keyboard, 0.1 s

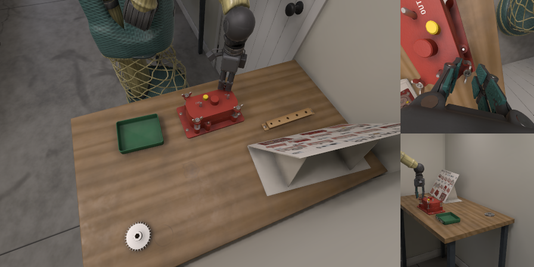R 120 563 522, -1 100 0, 23 0 97, 34. Base. Camera 672, 3 88 46, 100 -4 0

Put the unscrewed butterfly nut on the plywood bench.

> x34
